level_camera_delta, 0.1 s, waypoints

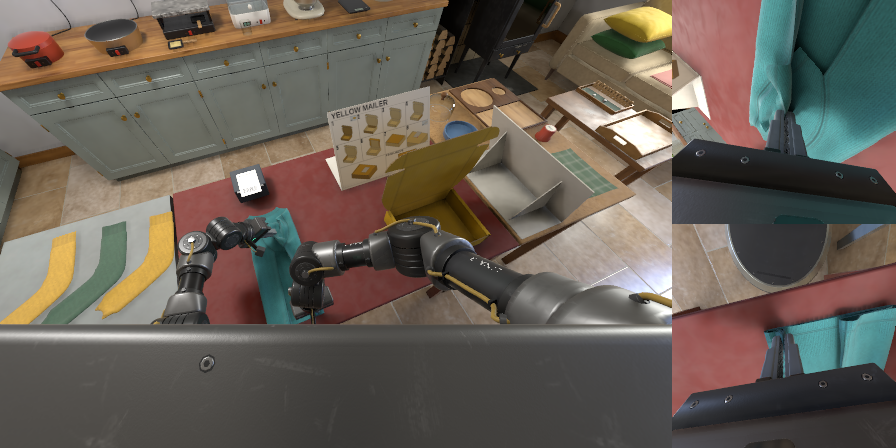R -66 796 154, -1 100 -1, -92 -1 -38, 5. L -230 788 418, 41 80 43, -74 57 -36, 3. Base. Head 0 60. Camera 824, 0 87 50, 100 0 0

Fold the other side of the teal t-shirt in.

R500499499501500500501 L500500500500500500497 B500500500 E500500
